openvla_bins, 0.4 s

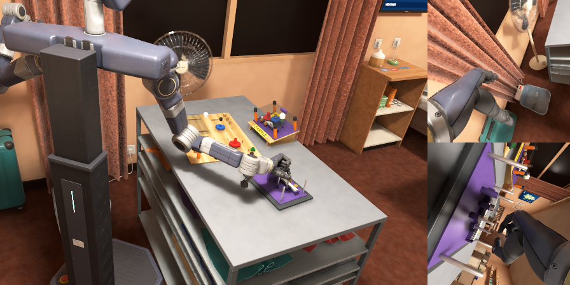R 313 131 1458, 88 45 16, 9 -49 87, 3, tips 18 34 107, 19 60 108, 6 45 64, -10 43 57, -22 41 52. L -790 -409 1681, -10 85 51, -28 47 -84, 96, tips 15 12 123, 21 -106 124, 4 -106 125, -13 -107 122, -28 -104 102. Base. Camera 924, 10 -85 -52

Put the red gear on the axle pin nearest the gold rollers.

131 100 112 128 128 128 9 128 128 128 127 129 128 128 128 133 128 126 134 128 128 131 128 128 128 128 128 128 255 128 128 128 128 128 128 128 128 128 128 128 128 128 128 128 128 128 128
